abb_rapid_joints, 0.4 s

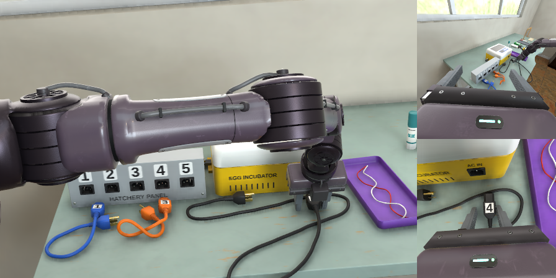R joints 80 102 -106 76 -38 13 -98, 365 -707 15, 44 -9 -89, -20 -98 0, 44. L joints 47 37 -31 140 -60 -24 -84, 403 -59 344, 45 -85 -27, -88 -47 1, 110. Torso joints 681. Camera -641 -266 686, 88 -20 -42, -25 -97 -6
T_ROB_R: MoveAbsJ [80.0,102.2,-106.1,75.8,-38.4,13.4,-98.4], vmax, fine, tool0;
T_ROB_R: g_MoveTo 43.6;
T_ROB_L: MoveAbsJ [47.3,36.7,-31.1,140.0,-59.6,-23.8,-84.3], vmax, fine, tool0;
T_ROB_L: g_MoveTo 110.0;
Set_torso [681.4];

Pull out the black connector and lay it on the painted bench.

T_ROB_R: MoveAbsJ [80.0,104.7,-103.2,78.1,-41.4,12.7,-99.5], vmax, fine, tool0;
T_ROB_R: g_MoveTo 83.6;
T_ROB_L: MoveAbsJ [47.3,36.9,-31.0,140.2,-59.7,-23.7,-84.2], vmax, fine, tool0;
